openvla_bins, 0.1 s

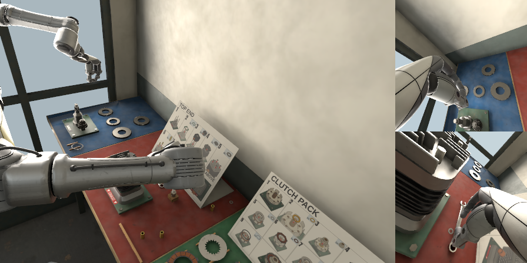R -189 187 1177, -14 80 59, -56 -55 62, 12, tips 16 31 122, 18 71 123, 7 47 80, -11 43 72. L -481 -237 1262, -11 81 58, -40 49 -77, 0, tips 19 -45 122, 19 -57 124, 7 -47 74, -11 -45 65. Base. Camera 1757, 11 -81 -58

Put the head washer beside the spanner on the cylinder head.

128 128 128 128 128 128 30 128 128 128 128 128 128 128 128 128 128 128 128 128 128 128 128 128 128 0 129 129 128 128 128 128 128 128 128 128 128 128 128 128 128
